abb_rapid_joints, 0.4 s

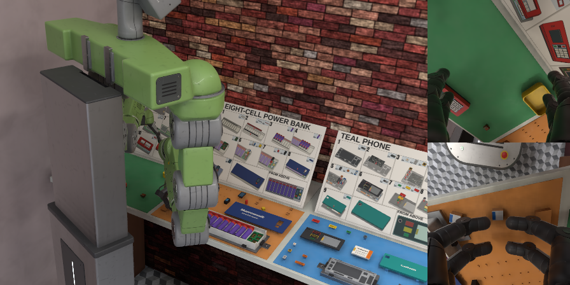R joints -63 -7 16 106 119 141 87, 266 107 21, 14 2 -99, -16 99 0, 17, tips 18 -17 131, 18 16 130, -18 16 130, -18 -17 131. L joints 45 -30 81 62 120 147 -128, 338 456 111, 0 0 -100, 92 -39 0, 126, tips 18 74 147, 18 -74 147, -18 -74 147, -18 74 147. Torso joints 721. Base. Camera -628 -1095 1029, 58 68 -45, 77 -64 4
T_ROB_R: MoveAbsJ [-63.1,-7.1,15.6,105.6,118.8,140.6,87.1], vmax, fine, tool0;
T_ROB_R: g_MoveTo 17.2;
T_ROB_R: Set_thumb [18.5,-16.8,130.8];
T_ROB_R: Set_index [18.4,16.4,130.2];
T_ROB_R: Set_middle [-18.4,16.1,130.4];
T_ROB_R: Set_ring [-18.4,-16.5,130.7];
T_ROB_L: MoveAbsJ [45.1,-30.0,80.7,61.5,120.4,147.4,-127.6], vmax, fine, tool0;
T_ROB_L: g_MoveTo 126.1;
T_ROB_L: Set_thumb [18.4,74.0,146.6];
T_ROB_L: Set_index [18.4,-74.1,146.5];
T_ROB_L: Set_middle [-18.4,-74.1,146.5];
T_ROB_L: Set_ring [-18.4,74.1,146.5];
Set_torso [721.2];
Set_base [0.0,0.0,0.0];

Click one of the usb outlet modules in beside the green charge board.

T_ROB_R: MoveAbsJ [-63.1,-6.6,13.1,105.4,122.4,135.8,91.1], vmax, fine, tool0;
T_ROB_R: g_MoveTo 16.9;
T_ROB_R: Set_thumb [18.5,-16.7,130.8];
T_ROB_R: Set_index [18.4,16.6,130.3];
T_ROB_R: Set_middle [-18.4,16.3,130.5];
T_ROB_R: Set_ring [-18.4,-16.9,130.3];
Set_base [0.1,0.0,0.0];
